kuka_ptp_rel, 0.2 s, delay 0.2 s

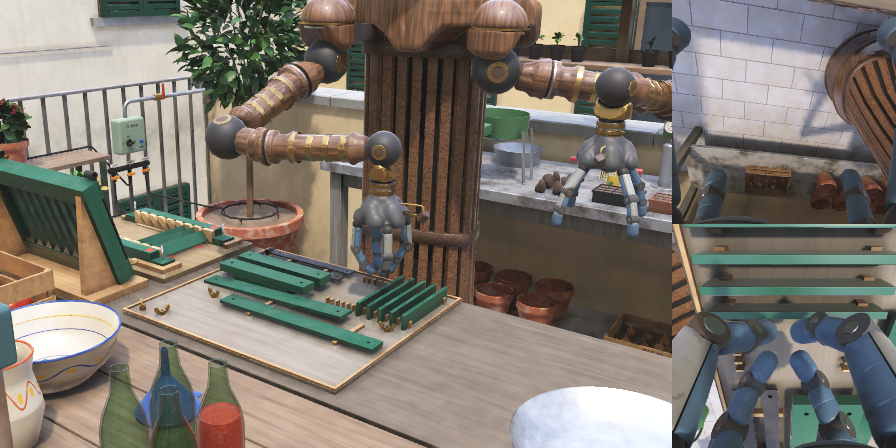R joints 19 70 -94 111 70 -93 151, 519 81 92, 0 0 -100, 52 -86 0, 25, tips 0 -22 179, 22 0 179, 0 22 179, -23 0 178. L joints 105 81 -83 130 87 -101 154, 395 550 244, 0 0 -100, 63 -77 0, 195, tips 0 110 179, 110 0 179, 0 -110 179, -110 0 179. Torso joints 399. Base. Camera 2086 582 728, -89 -35 -31, -37 93 1

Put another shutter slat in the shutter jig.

R: PTP_REL {A1 -1.16, A2 -0.66, A3 -0.30, A4 -1.51, A5 -0.79, A6 0.54, A7 -0.20}
R: GRIP(24.5)
